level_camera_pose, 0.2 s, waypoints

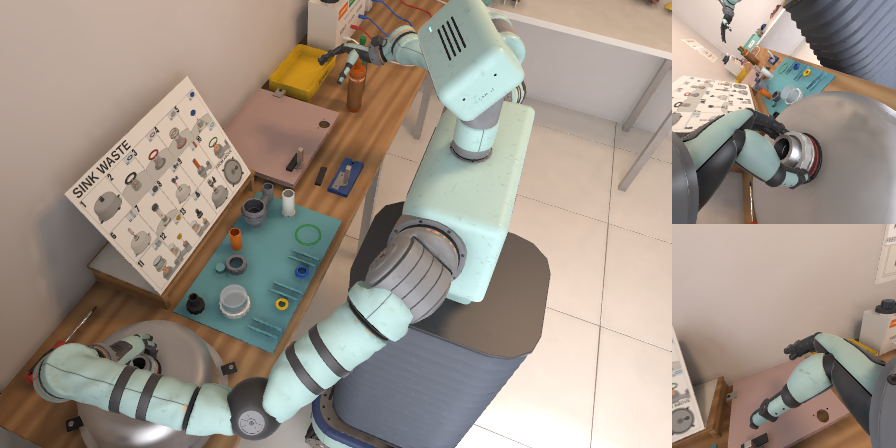R 35 781 1153, -72 58 -39, -48 0 88, 81, tips 13 -10 103, 18 89 104, 3 90 105. L -309 938 401, 0 100 0, -37 0 -93, 50, tips 14 -8 104, 20 -71 106, 5 -70 105. Base. Camera 1839, 5 77 63, 100 -6 0
R509695538428558461452500588081t500500500i500500500m500500500 L423735350500600500463500407050t500500500i500500500m500500500 B500500500

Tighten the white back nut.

L423735350500600500463500407035t498489499i500505500m500506499
